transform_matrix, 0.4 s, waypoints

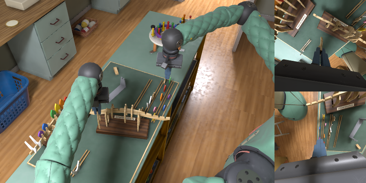R 597 -13 274, 0 0 -100, 77 63 0, 0. L 662 346 256, -1 1 -100, -62 -79 0, 6. Camera 77 653 1069, 50 -46 -73, -67 -74 0
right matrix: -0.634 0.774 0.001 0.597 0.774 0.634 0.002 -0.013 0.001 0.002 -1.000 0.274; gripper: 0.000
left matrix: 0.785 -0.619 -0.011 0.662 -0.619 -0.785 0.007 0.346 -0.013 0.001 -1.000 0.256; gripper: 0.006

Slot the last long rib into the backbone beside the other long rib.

right matrix: -0.634 0.773 0.002 0.597 0.773 0.634 0.002 -0.014 0.001 0.003 -1.000 0.274
left matrix: 0.672 -0.741 -0.009 0.670 -0.741 -0.672 0.010 0.256 -0.013 0.000 -1.000 0.307; gripper: 0.000
